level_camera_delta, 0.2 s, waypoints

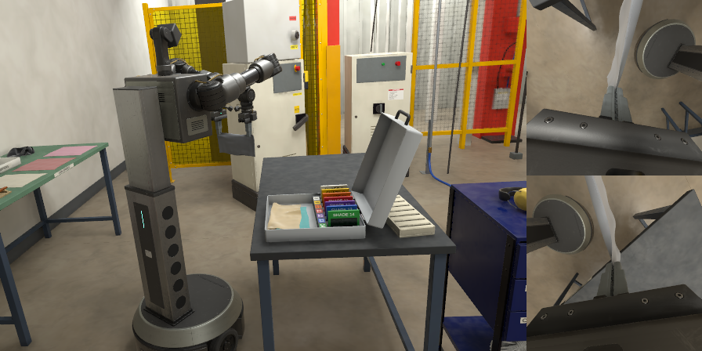R -105 451 2125, 0 100 0, 55 0 84, 2. L -278 451 2237, -1 100 0, -54 0 -84, 2. Base. Camera 662, -2 31 95, 100 6 0

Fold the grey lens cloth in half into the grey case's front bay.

R501499500500500500499 L500500500500500500499 B508500446
